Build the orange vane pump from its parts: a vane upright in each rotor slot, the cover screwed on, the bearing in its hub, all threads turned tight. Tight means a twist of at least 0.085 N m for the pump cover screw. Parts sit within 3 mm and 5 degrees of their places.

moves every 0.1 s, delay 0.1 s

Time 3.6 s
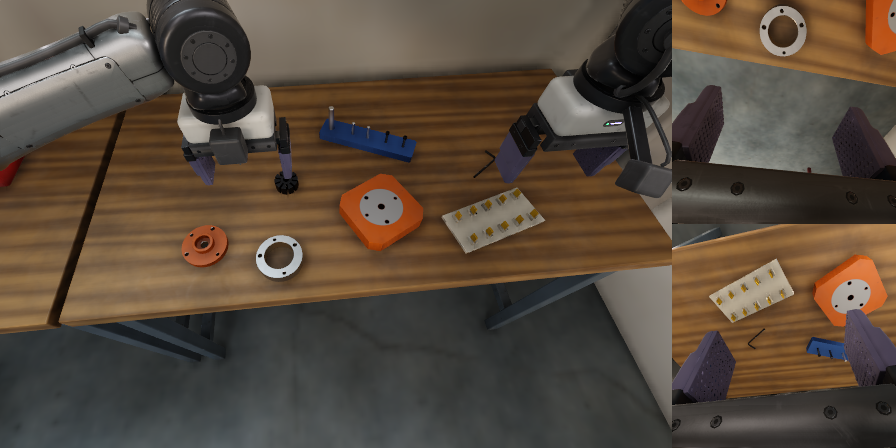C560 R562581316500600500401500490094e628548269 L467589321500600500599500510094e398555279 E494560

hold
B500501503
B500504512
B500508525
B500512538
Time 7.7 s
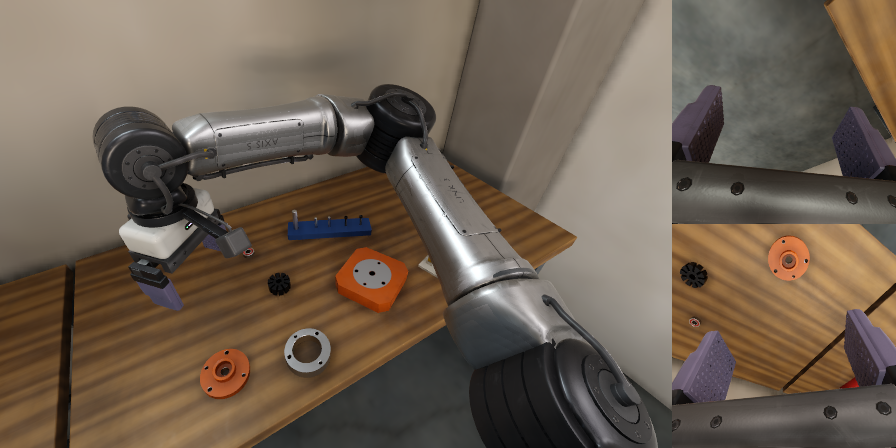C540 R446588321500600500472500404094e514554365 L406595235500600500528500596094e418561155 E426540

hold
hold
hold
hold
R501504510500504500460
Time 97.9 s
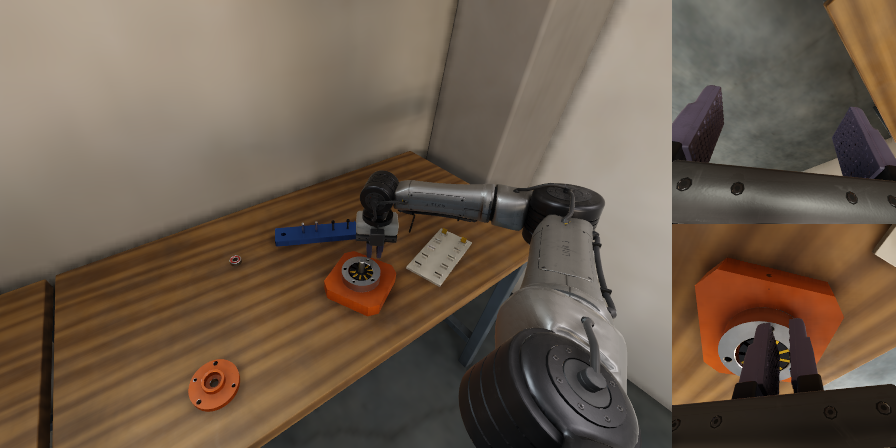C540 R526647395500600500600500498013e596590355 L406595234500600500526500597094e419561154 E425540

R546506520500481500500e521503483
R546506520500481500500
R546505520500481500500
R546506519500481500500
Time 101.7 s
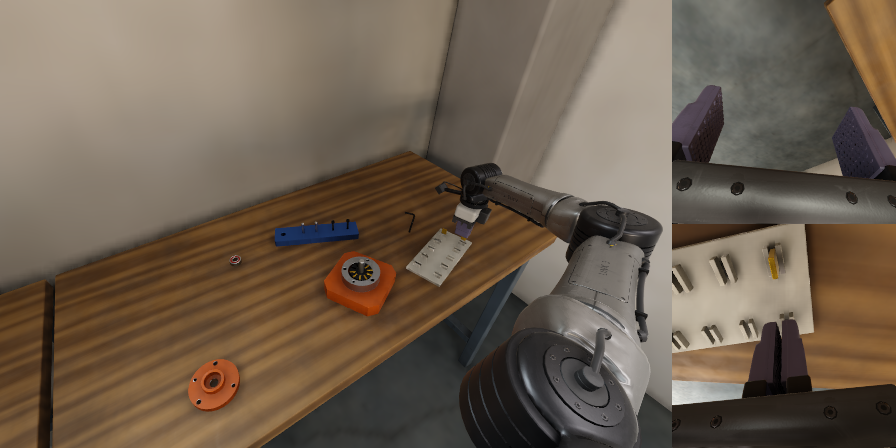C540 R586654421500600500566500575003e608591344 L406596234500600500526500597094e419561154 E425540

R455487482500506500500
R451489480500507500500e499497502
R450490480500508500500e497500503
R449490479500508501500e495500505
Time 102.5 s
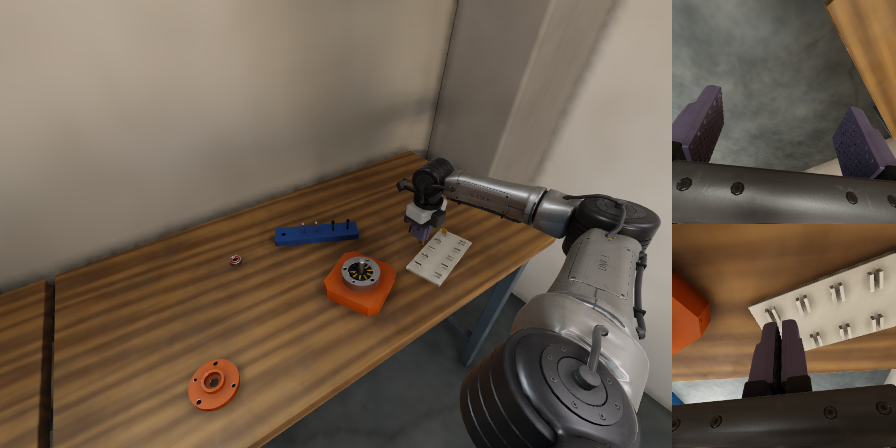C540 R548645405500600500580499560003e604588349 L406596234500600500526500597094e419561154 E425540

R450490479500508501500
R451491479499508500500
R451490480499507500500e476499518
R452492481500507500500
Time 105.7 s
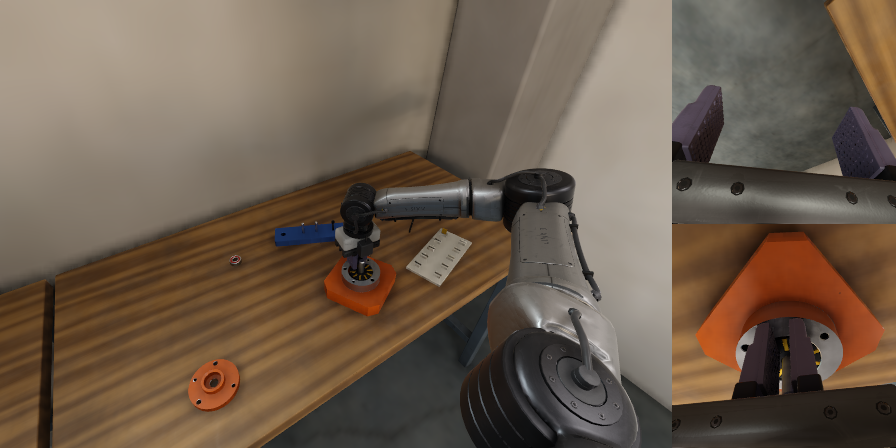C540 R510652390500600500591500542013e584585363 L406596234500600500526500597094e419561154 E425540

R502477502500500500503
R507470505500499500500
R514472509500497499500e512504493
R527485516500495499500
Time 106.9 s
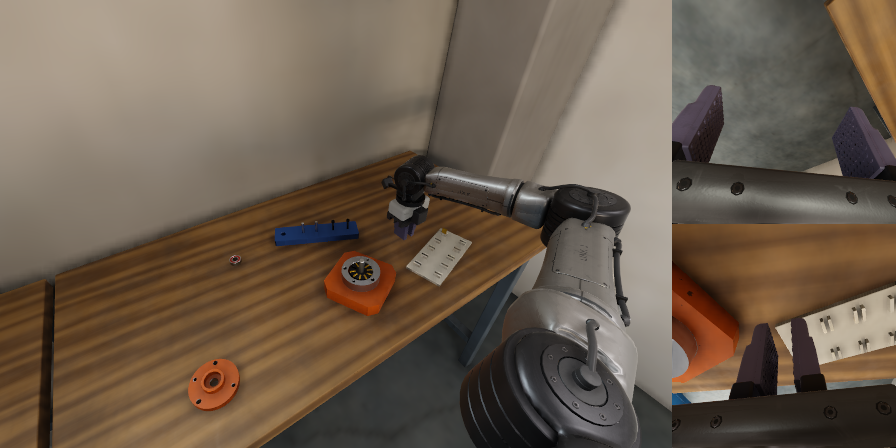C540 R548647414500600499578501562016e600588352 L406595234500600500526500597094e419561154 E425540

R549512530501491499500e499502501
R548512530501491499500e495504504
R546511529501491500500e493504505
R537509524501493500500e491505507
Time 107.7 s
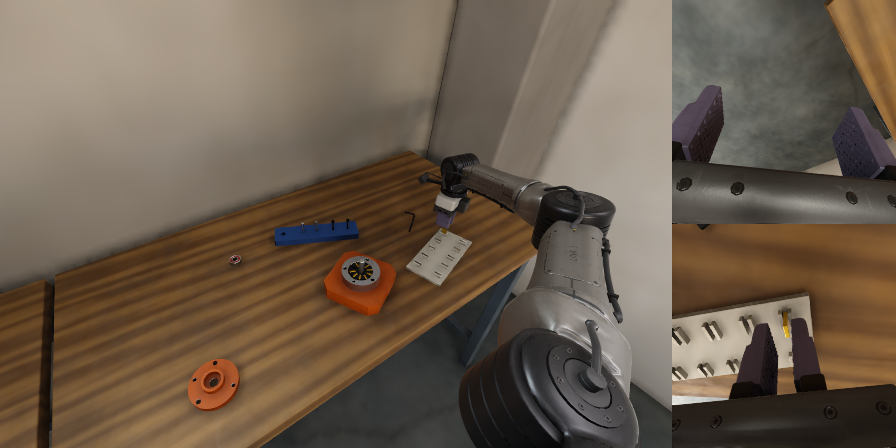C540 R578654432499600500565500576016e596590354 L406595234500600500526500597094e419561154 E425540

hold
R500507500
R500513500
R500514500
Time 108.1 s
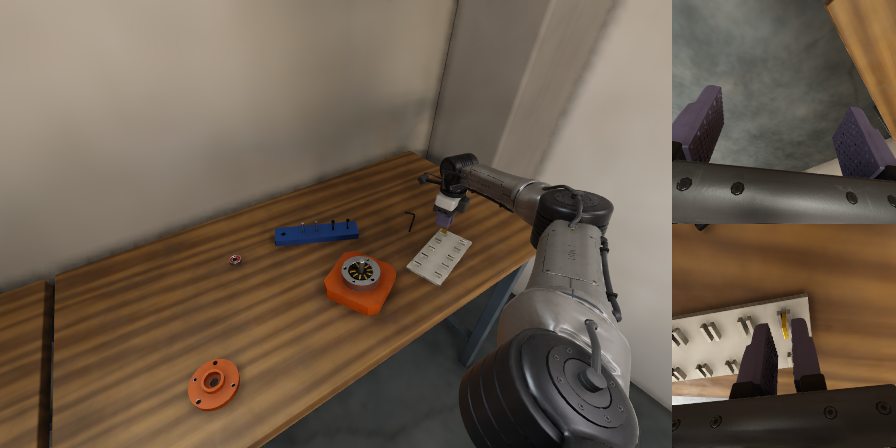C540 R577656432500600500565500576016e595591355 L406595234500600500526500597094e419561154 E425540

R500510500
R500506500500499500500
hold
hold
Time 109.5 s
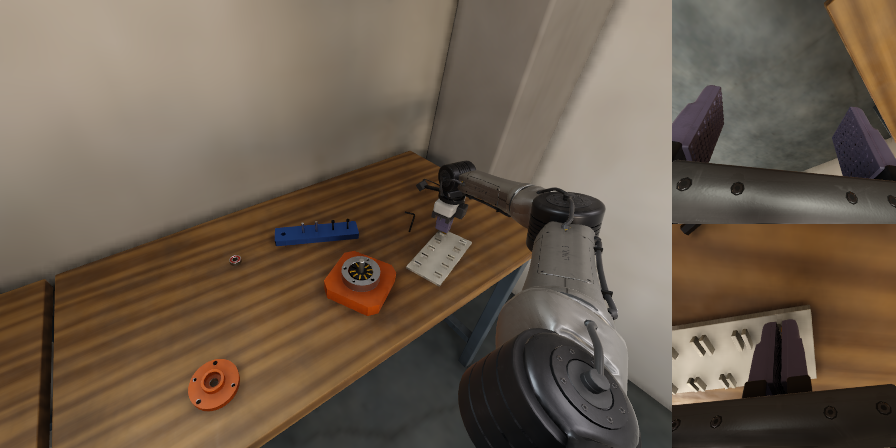C540 R577659432500600500564500577003e595591355 L406595234500600500526500597094e419561154 E425540

R491480494
R480481487500499500500e511496492
R467483479500497500500
R457485473500496500500
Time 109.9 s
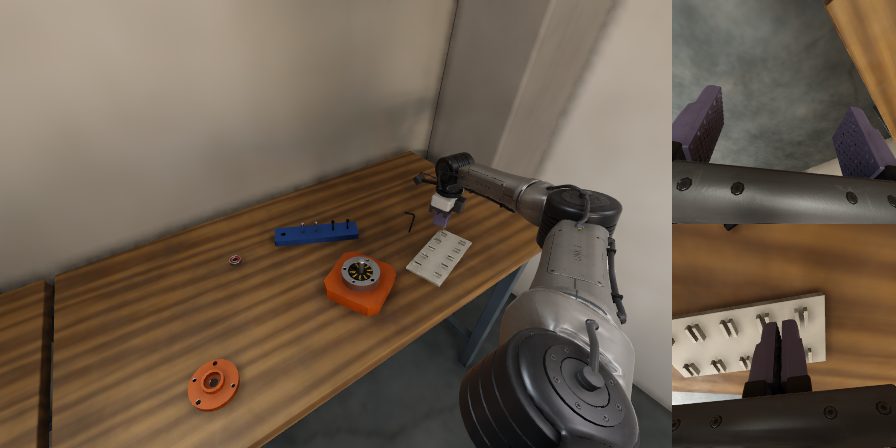C540 R570651427500600500563499578003e599589352 L406596234500600500526500597094e419561154 E425540

R453487470499496500500
R453487470499497501500e502498499
R452488470499497501500e499499501
R452488469500496501500e497498503
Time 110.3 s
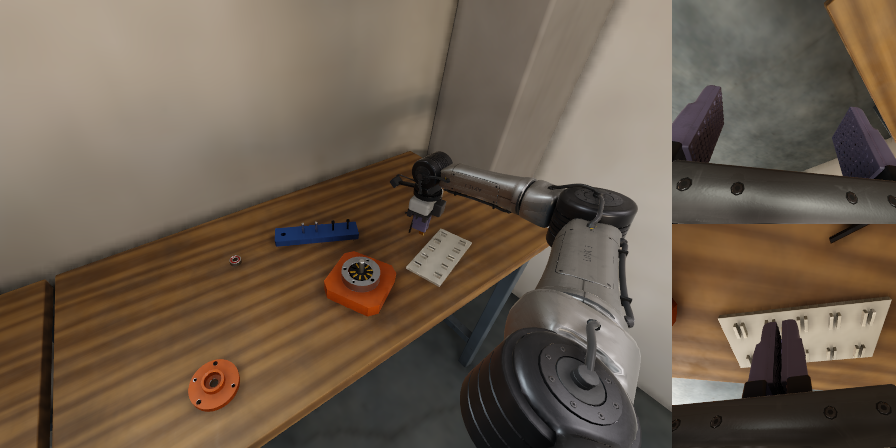C540 R551646415500600500559500581003e601587352 L406595234500600500526500597094e419561154 E425540

R452488469500496500500e493496506
R452487470499496500500e490498508
R451487470499496500500e484498512
R451488470499497500500e482499513
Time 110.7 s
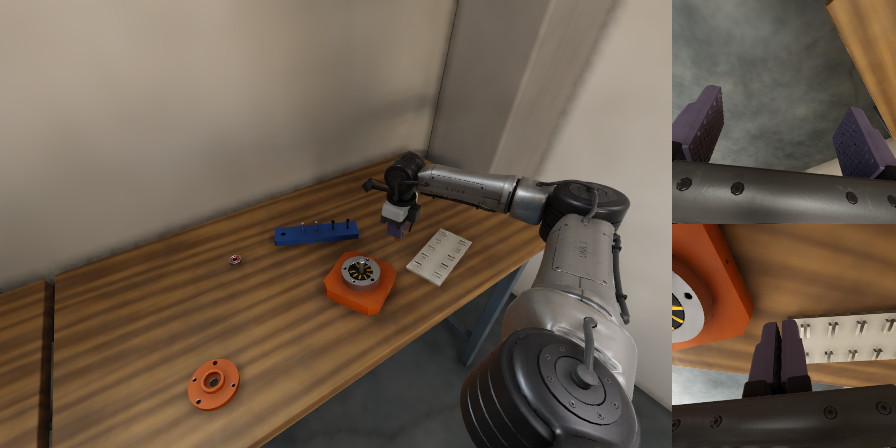C540 R531640402500600500554499584003e597586355 L406595234500600500526500597094e419561154 E425540

R452488469499497500500
R454490471499496500500
R461493475500496500500
R469499480
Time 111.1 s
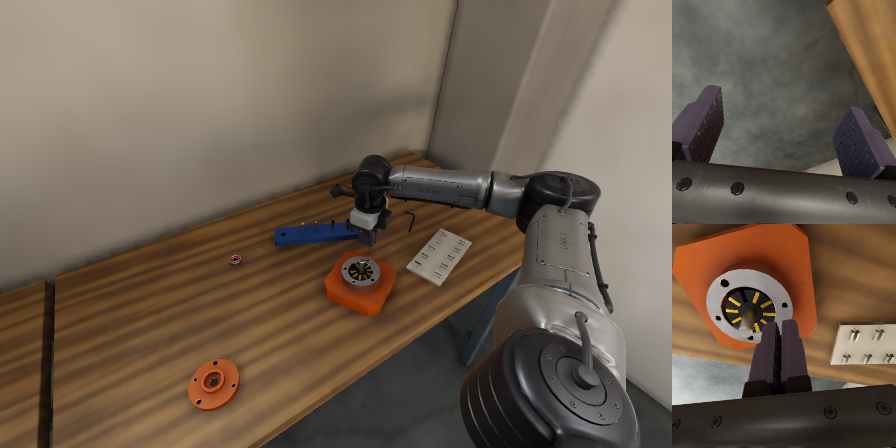C540 R513636391501600500550500587003e588584361 L406595234500600500526500597094e419561154 E425540

R480508487500499501500
R490514493
R496511498
R499505500
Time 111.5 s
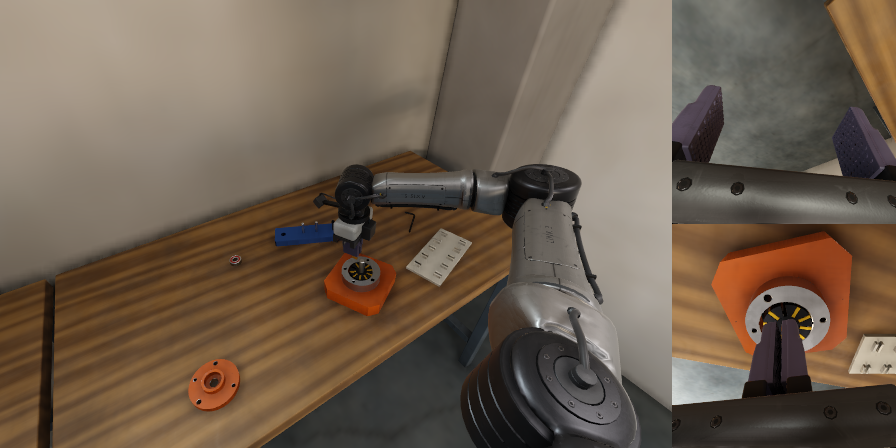C540 R507640387500600500549500587003e584583363 L406595234500600500526500597094e419561154 E425540

R500501500
hold
R500501500
R500506500
R500512500
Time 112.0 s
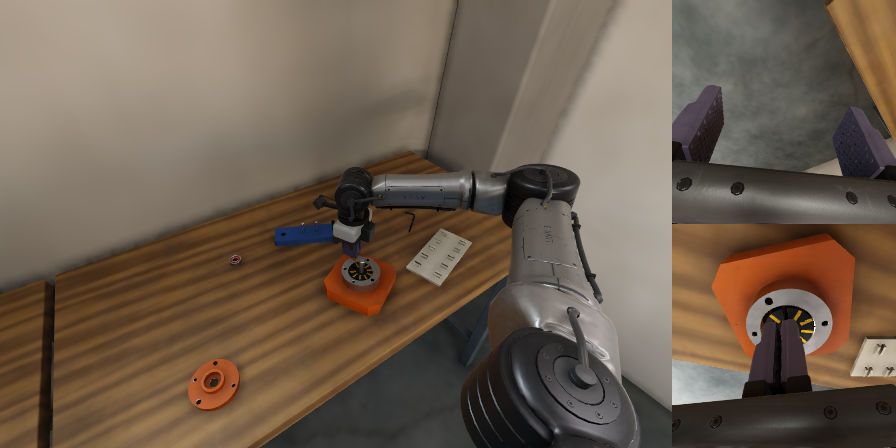C540 R507641387500600500549500587003e584583363 L406595234500600500526500597094e419561154 E425540

R500515500e497503501
R500515500e498502501
R500513500e497503501
R500511500
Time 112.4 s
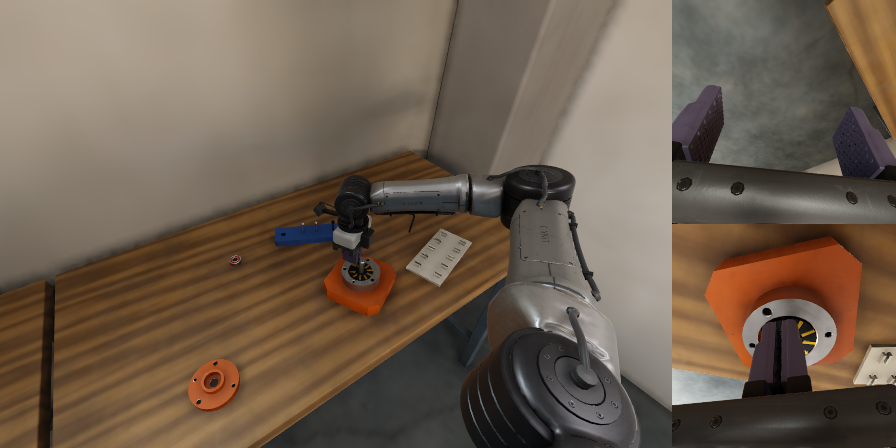C540 R507647387500600500549500587003e583583363 L406595234500600500526500597094e419561154 E425540

R499511500
R500513500
R500509500
hold
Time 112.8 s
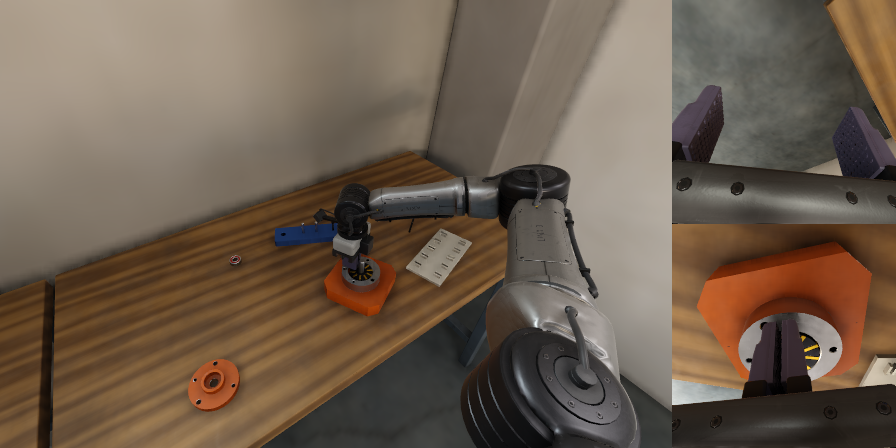C540 R507652387500600500549500587003e582583364 L406595234500600500526500597094e419561154 E425540

hold
hold
R500500500500500500510
hold
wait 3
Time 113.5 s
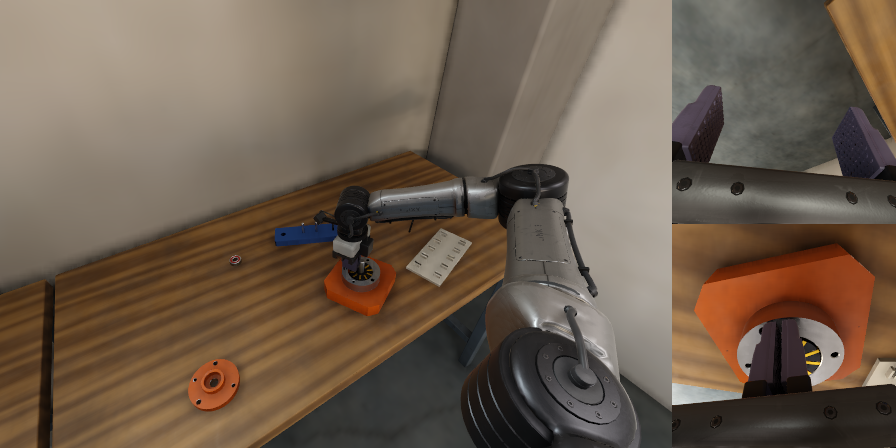C540 R507652387500600500549500587007e582583364 L406595234500600500526500597094e419561154 E425540

hold
hold
hold
R500494501
R498488504500500500507
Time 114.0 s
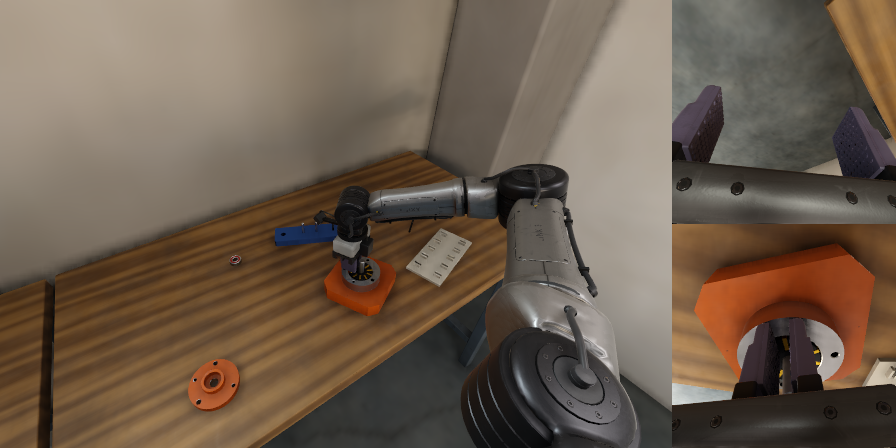C540 R507651387500600500549500587013e582583364 L406595234500600500526500597094e419561154 E425540

R490487513
R480491524
R472496534500499500500
R469499539500498500500
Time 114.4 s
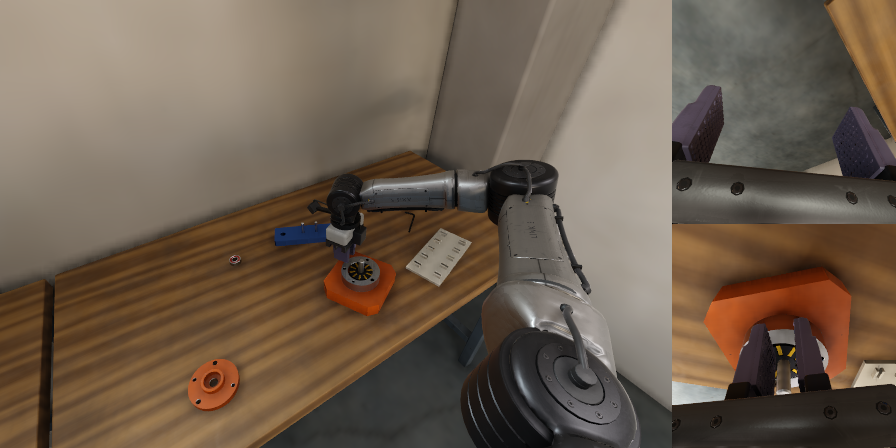C540 R500647396500600500549500587020e574582367 L406595234500600500526500597094e419561154 E425540

R468501540
R468501541500499500500
R468502541500498500500
R467502541
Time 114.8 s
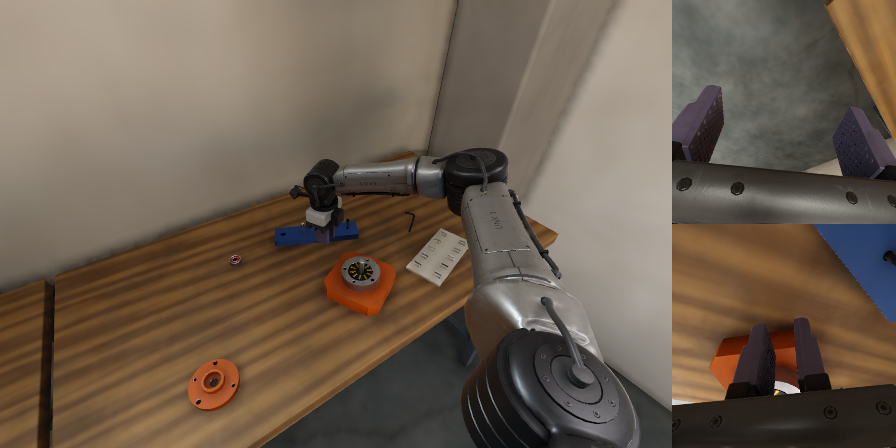C540 R487648413500600499547501588020e554580372 L406596234500600500526500597094e419561154 E425540

R468502540501498500500
R470501538e441500500
R477501530
R484500521
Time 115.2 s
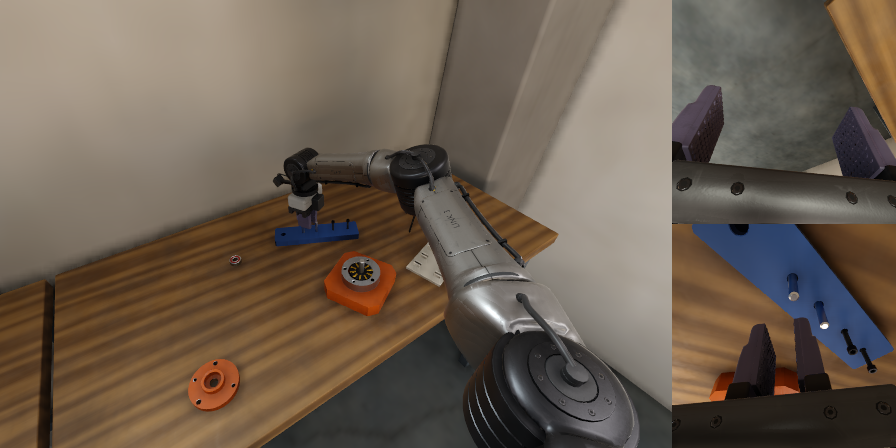C540 R475648428500600499545501589020e531580372 L406595234500600500526500597094e419561154 E425540

R492501510501499500500
hold
hold
hold
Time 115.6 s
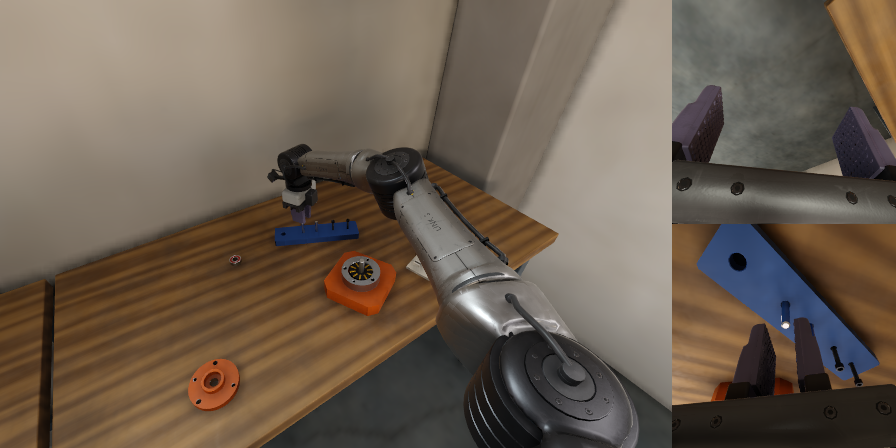C540 R473648430500600500545500590020e526581372 L406595234500600500526500597094e419561154 E425540

hold
R501507501
R501514501
R500518501
R500517500
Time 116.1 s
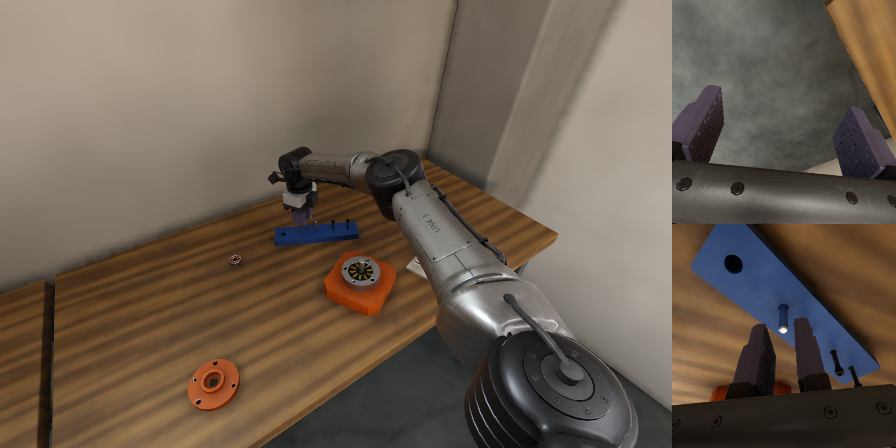C540 R473652430500600500544500590020e524583371 L406595234500600500526500597094e419561154 E425540

R500511500
hold
hold
R500500500500500500480
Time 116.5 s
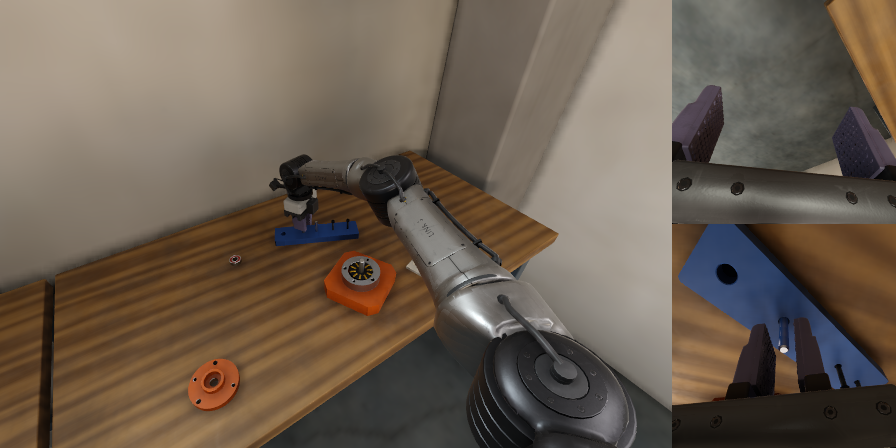C540 R473656430500600500545500590020e523584371 L406595234500600500526500597094e419561154 E425540

hold
hold
hold
hold
hold
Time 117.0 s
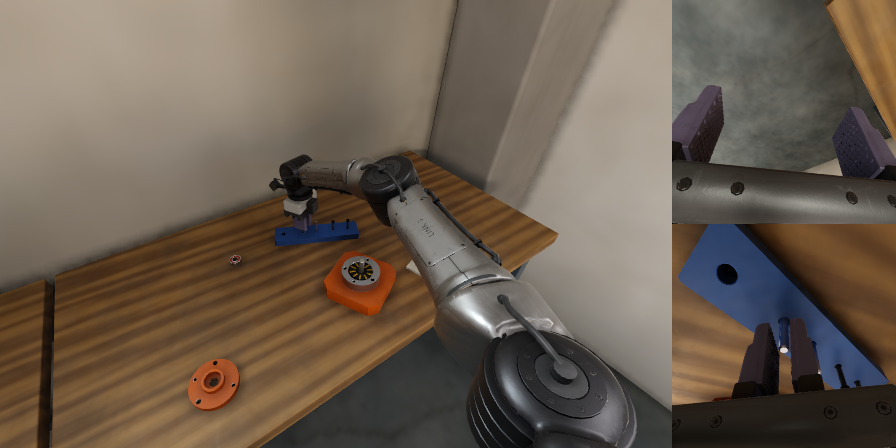C540 R473656430500600500545500590007e523584371 L406595234500600500526500597094e419561154 E425540

hold
hold
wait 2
R500489500
R501478499
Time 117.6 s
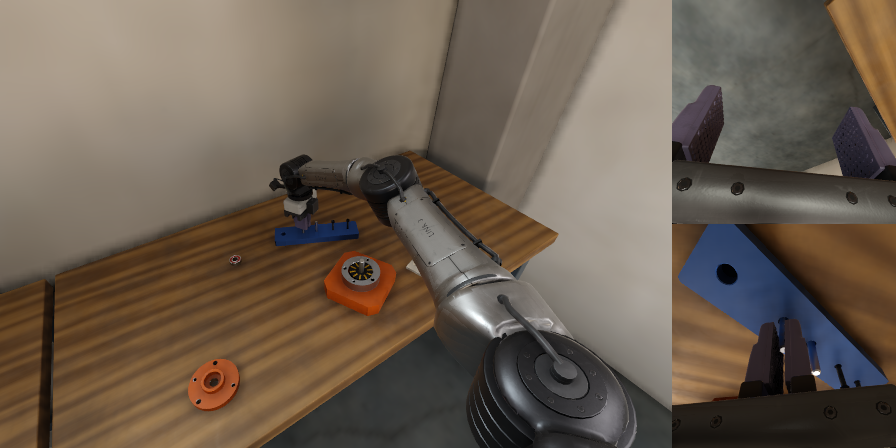C540 R473654430500600500544500590006e524584371 L406595234500600500526500597094e419561154 E425540

R506475492
R513480481
R523485467
R529488458
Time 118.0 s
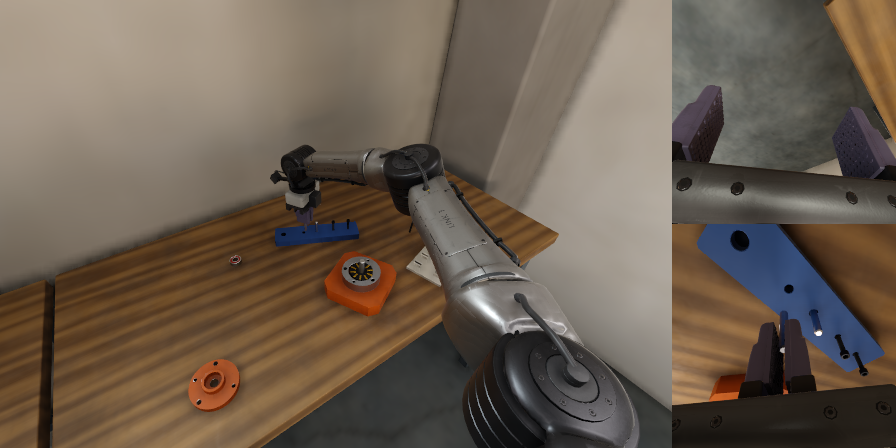C540 R478646423500600501544499590006e539579373 L406595234500600500526500597094e419561154 E425540

R532489453
R531490452
R531490452
R532491453
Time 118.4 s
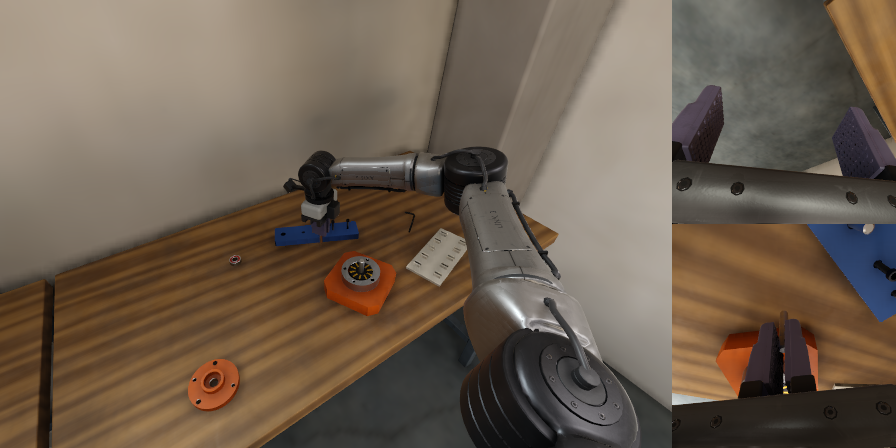C540 R491641404500600501544499590006e564580370 L406595234500600500526500597094e419561154 E425540

R531492454
R529495458e538512485
R521501469e528510488
R513506481
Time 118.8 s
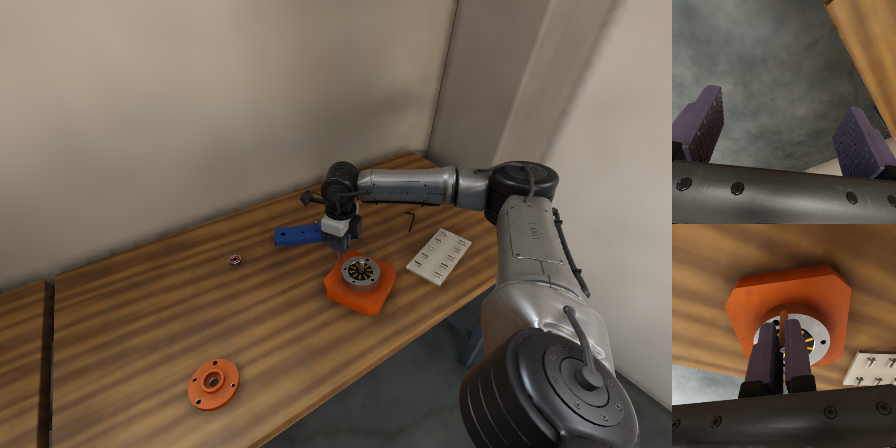C540 R502639387499600501544500590006e580585365 L406595234500600500526500597094e419561154 E425540

R505506491
hold
R500500500
hold
hold
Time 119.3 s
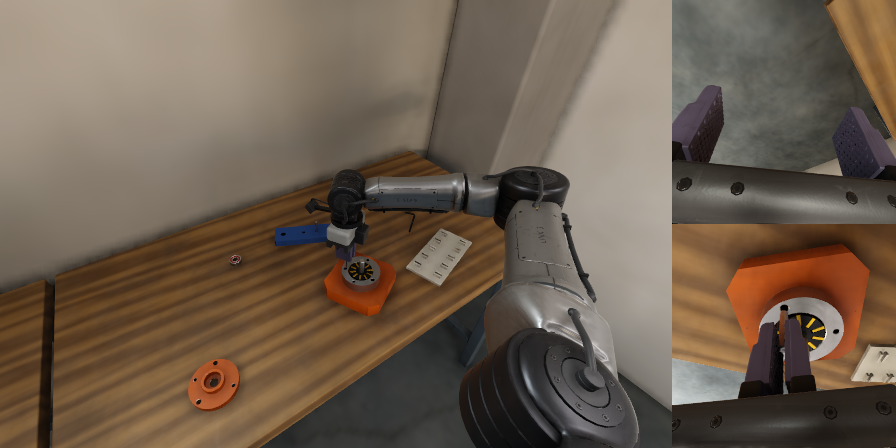C540 R503641385500600500545500590006e581585364 L406595234500600500526500597094e419561154 E425540

R500502501
R500504501
R500507500
R500508500
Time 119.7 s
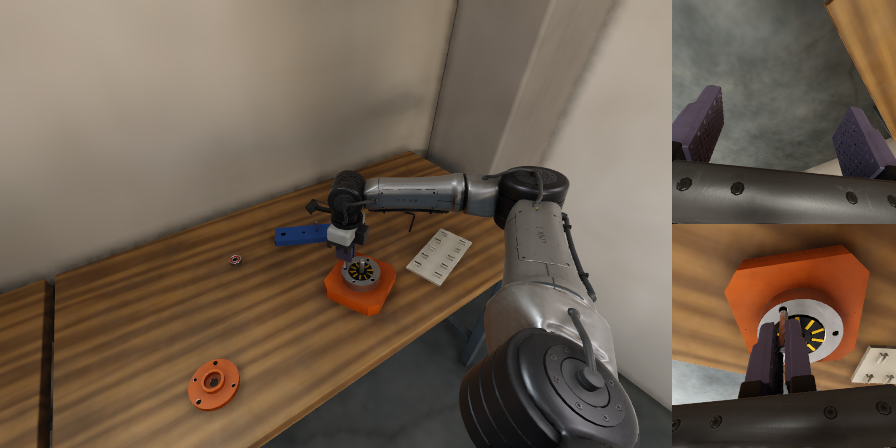C540 R503642385500600500545500590006e581585364 L406595234500600500526500597094e419561154 E425540

R500510500
R501511499
R501511499
R501510499
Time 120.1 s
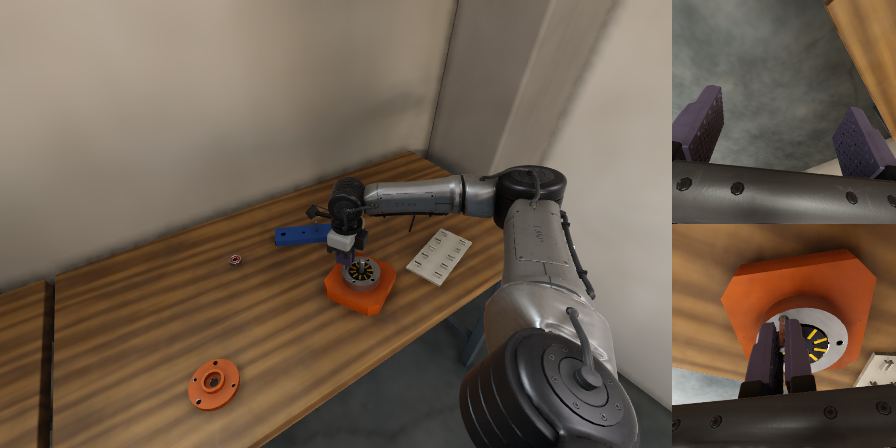C540 R503646385499600500545500590006e581584364 L406595234500600500526500597094e419561154 E425540

R501509500
R501508500
R501505500
hold
